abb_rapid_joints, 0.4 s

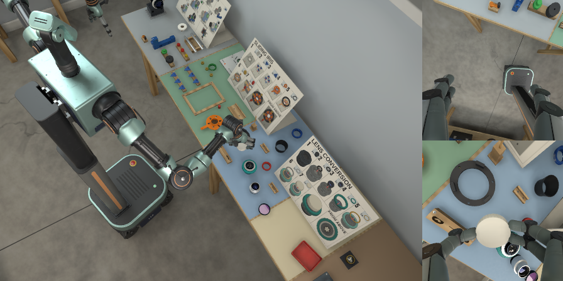R joints 3 52 97 43 -84 63, 485 -518 96, 24 -14 -96, 51 -82 25, 47, tips 0 -32 132, 12 31 131, -12 31 131. L joints -6 105 119 -80 77 -61, 395 422 274, 0 0 -100, 0 -100 0, 126, tips 0 75 145, 12 -74 147, -12 -74 147. Torso joints 804. Base. Camera -152 -916 1535, 34 32 -88, 71 -70 1
T_ROB_R: MoveAbsJ [3.0,52.4,97.0,43.5,-83.9,62.5], vmax, fine, tool0;
T_ROB_R: g_MoveTo 46.6;
T_ROB_R: Set_thumb [0.0,-32.4,131.5];
T_ROB_R: Set_index [11.5,31.2,130.8];
T_ROB_R: Set_middle [-11.5,31.3,130.9];
T_ROB_L: MoveAbsJ [-6.3,105.3,119.4,-79.6,77.0,-61.0], vmax, fine, tool0;
T_ROB_L: g_MoveTo 126.1;
T_ROB_L: Set_thumb [0.0,75.1,145.4];
T_ROB_L: Set_index [11.5,-74.1,146.5];
T_ROB_L: Set_middle [-11.5,-74.1,146.5];
Set_torso [804.5];
Set_base [0.0,0.0,0.0];

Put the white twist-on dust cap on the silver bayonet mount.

T_ROB_R: MoveAbsJ [12.6,53.6,74.9,51.1,-90.4,29.6], vmax, fine, tool0;
T_ROB_R: g_MoveTo 31.6;
T_ROB_R: Set_thumb [0.0,-23.3,129.0];
T_ROB_R: Set_index [11.5,24.6,128.8];
T_ROB_R: Set_middle [-11.5,24.6,128.9];
T_ROB_L: MoveAbsJ [-6.2,105.1,119.4,-79.7,77.2,-60.9], vmax, fine, tool0;
Set_base [0.0,-0.2,0.0];
